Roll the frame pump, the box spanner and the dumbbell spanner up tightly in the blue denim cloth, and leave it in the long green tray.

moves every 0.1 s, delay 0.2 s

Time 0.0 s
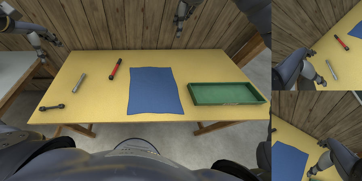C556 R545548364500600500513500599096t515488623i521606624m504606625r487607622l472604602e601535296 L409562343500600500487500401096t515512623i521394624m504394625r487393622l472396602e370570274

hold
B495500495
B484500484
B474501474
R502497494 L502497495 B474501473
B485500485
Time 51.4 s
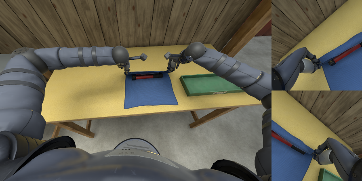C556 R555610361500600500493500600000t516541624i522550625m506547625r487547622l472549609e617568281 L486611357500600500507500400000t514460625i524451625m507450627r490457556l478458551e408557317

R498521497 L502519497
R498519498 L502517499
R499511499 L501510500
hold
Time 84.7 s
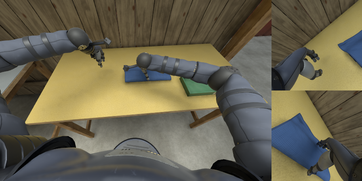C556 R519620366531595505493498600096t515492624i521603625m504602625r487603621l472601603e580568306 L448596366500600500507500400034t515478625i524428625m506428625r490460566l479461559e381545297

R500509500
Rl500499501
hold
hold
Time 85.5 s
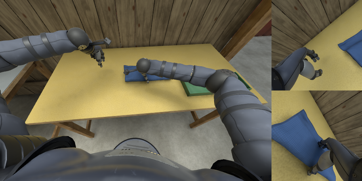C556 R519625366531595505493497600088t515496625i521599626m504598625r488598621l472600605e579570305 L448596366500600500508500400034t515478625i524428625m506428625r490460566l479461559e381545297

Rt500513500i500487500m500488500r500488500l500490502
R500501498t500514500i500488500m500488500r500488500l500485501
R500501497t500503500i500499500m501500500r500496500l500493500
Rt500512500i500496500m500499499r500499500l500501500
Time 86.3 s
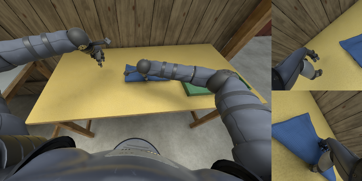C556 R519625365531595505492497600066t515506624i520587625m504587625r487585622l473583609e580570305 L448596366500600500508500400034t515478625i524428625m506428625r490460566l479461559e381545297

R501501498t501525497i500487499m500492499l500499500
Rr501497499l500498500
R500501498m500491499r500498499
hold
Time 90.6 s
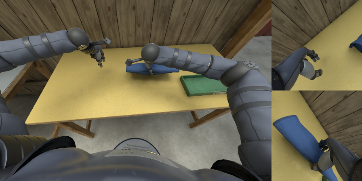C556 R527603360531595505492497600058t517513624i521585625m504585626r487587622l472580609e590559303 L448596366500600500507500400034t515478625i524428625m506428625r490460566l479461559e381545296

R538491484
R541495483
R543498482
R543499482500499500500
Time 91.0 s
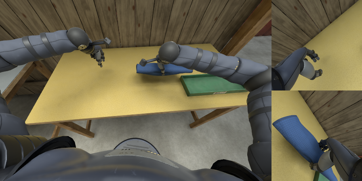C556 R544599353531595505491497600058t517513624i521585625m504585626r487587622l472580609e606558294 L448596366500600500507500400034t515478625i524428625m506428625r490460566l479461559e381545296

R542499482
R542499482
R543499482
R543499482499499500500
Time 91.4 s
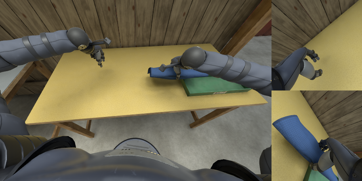C556 R563600345530595506490497599058t517513624i521585625m504585626r487587622l472580609e621557278 L448596366500600500507500400034t515478625i524428625m506428625r490460566l479461559e381545296

R543499482
R543499482
R542499482
R543499482500499500500
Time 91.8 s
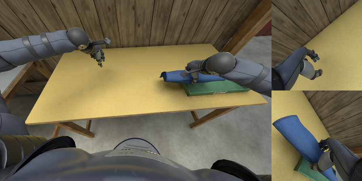C556 R582600337530595505489498599058t517513624i521585625m504585626r487587622l472580609e633555258 L447596366500600500507500400034t515478625i524428625m506428625r490460566l479461559e381545296

R543499482
R543499482
R542499482
R542499482500499500500
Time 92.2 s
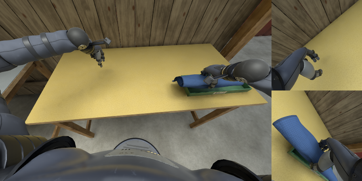C556 R601600329530595506488498599058t517513624i521585625m504585626r487587622l472580609e638553237 L447596366500600500507500400034t515478625i524428625m506428625r490460566l479461559e381545297

R542499482
R543499482
R541498483
R535498485
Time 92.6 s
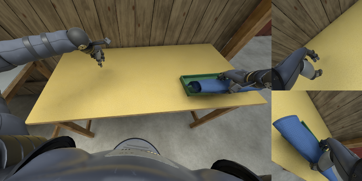C556 R620600321530595506487498599058t517513624i521585625m504585626r487587622l472580609e638550219 L447596366500600500508500400034t515478625i524428625m506428625r490460566l479461559e381545297

R526499488500499499500
R514499494
hold
hold
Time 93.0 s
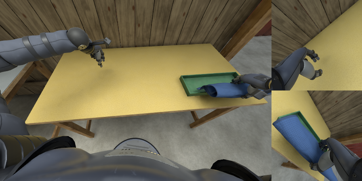C556 R632600316530595506486498599058t517513624i521585625m504585626r487587622l472580609e636548211 L447596366500600500508500400034t515478625i524428625m506428625r490460566l479461559e381545297

R499498500
hold
hold
hold
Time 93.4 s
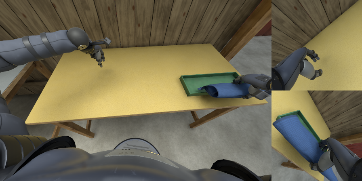C556 R632600316531595506486498599058t517513624i521585625m504585626r487587622l472580609e636548211 L447596366500600500508500400034t515478625i524428625m506428625r490460566l479461559e381545297

R499498500
hold
hold
R499498499
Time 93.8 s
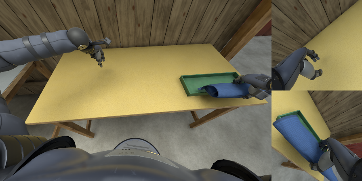C556 R632600316531595506486498599058t517513624i521585625m504585626r487587622l472580609e636548211 L447596366500600500508500400034t515478625i524428625m506428625r490460566l479461559e381545297

hold
hold
hold
hold
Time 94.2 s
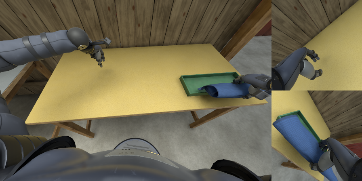C556 R632600316531595506486498599058t517513624i521585625m504585626r487587622l472580609e636548211 L447596366500600500508500400034t515478625i524428625m506428625r490460566l479461559e381545297

hold
R499499498
R497502490501501500500
R496506481501502500500
R496513481500503500500e496499486
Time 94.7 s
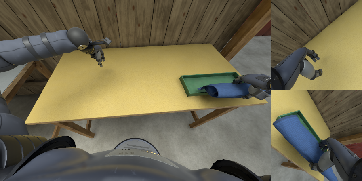C556 R632601315531595506487498599058t517513624i521585625m504585626r487587622l472580609e636548209 L447596366500600500508500400034t515478625i524428625m506428625r490460566l479461559e381545296

R497520488e499503493
R497521502
R498519515
R497512523499500500500r500497500
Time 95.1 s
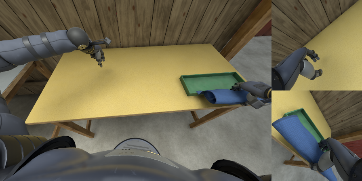C556 R631608309531595506490497599058t517513624i521585625m504585626r487587622l472580609e635548206 L448596366500600500508500400034t515478625i524428625m506428625r490460566l479461559e381545297

R497503528
R497499530
R497499531499500500500
R497500530
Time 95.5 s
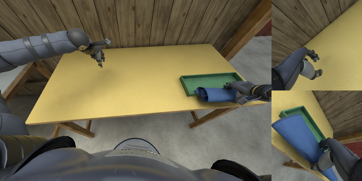C556 R630613320531595505490498599058t517513624i521585625m504585626r487587622l472580609e638551219 L447596366500600500508500400034t515478625i524428625m506428625r490460566l479461559e381545297

R497501529499500499500
R497502527499500499500
R496503525499500500500
R497506522499500500500
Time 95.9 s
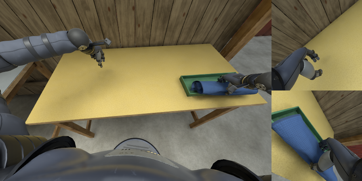C556 R629614333531595502490501599058t517513624i521585625m504585626r487587622l472580609e638554233 L447596366500600500508500400034t515478625i524428625m506428625r490460566l479461559e381545297

R498508520
R498511517502500500500
R498512514503500500500
R499512510503500500500
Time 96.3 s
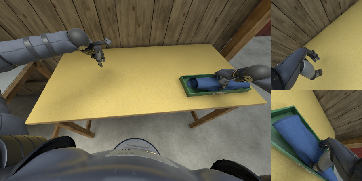C556 R628618343530595501490502599058t517513624i520585625m504585626r487587622l472580609e637556243 L447596366500600500508500400034t515478625i524428625m506428625r490460566l479461559e381545296

R499510508503500500500t500522497
R499506504
hold
R500499499
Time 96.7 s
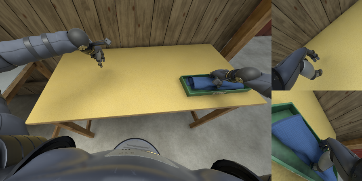C556 R627623347530595505490498599057t516513624i520585625m504585626r487587622l472580609e636558246 L447596366500600500508500400034t515478625i524428625m506428625r490460566l479461559e381545297

hold
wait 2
R500500500t500519498i500488500m501492499r500498500l500502500
Rt499505501i500497501m500500499r500503500l500508500
Rt499490501i501507501m500508500r500508500l500512499
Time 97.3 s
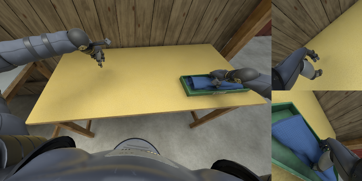C556 R628624347530595505490498599058t517513624i520585625m504585626r487587622l472580609e636558246 L448596366500600500508500400034t515478625i524428625m506428625r490460566l479461559e381545297

Rt499485500i500510500m500511499r500509500l500512498
Rt499485499i500510499m500510499
Ri500505499m500504500l500505498
R500500499t500498500i500501500
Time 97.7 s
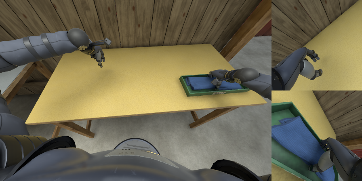C556 R628624348530595505490498599082t515499625i521595626m504596625r487596622l472594607e636558246 L448596366500600500508500400034t515478625i524428625m506428625r490460566l479461559e381545297

Rt500501500
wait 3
R500499500
R500498500
R500497500
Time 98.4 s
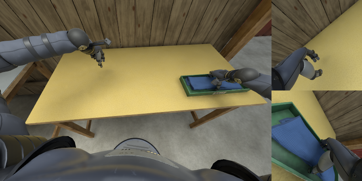C556 R628624347530595505490498599085t515497624i521597626m504597626r487596622l472597606e636558246 L448596366500600500508500400034t515478625i524428625m506428625r490460566l479461559e381545297

R500496500
R500495500
R500489500
R500480500
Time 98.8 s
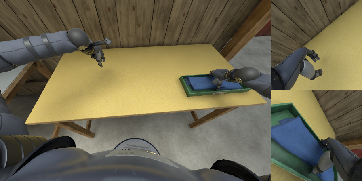C556 R628622347530595505490498599085t515497624i521597626m504597626r487596622l472597606e636558246 L448596366500600500508500400034t515478625i524428625m506428625r490460566l479461559e381545297

R499472500
R498467499
R493464496
R487461492
